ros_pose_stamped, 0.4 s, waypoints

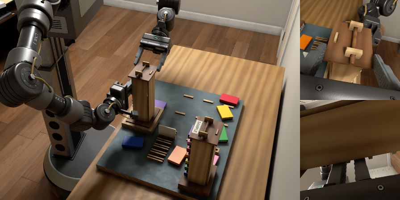R 387 -283 1017, 27 96 0, 0 0 -100, 14. L 439 -251 1089, -17 -87 -47, -98 19 0, 81. Base. Camera 653 -1228 1756, -16 75 -64, 98 21 0
right_pose: {position: {x: 0.3874, y: -0.2834, z: 1.0168}, orientation: {x: -0.700, y: 0.097, z: -0.098, w: 0.700}}
right_gripper: {position: 0.0142}
left_pose: {position: {x: 0.4388, y: -0.2507, z: 1.0891}, orientation: {x: 0.546, y: -0.661, z: 0.326, w: 0.397}}
left_gripper: {position: 0.0809}
base: {forward: 0.0000, left: 0.0000, turn_left: 0.000}

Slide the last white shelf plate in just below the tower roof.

right_pose: {position: {x: 0.3625, y: -0.3154, z: 1.0160}, orientation: {x: -0.702, y: 0.113, z: -0.085, w: 0.698}}
left_pose: {position: {x: 0.4387, y: -0.2506, z: 1.0892}, orientation: {x: 0.546, y: -0.662, z: 0.326, w: 0.397}}
left_gripper: {position: 0.0711}
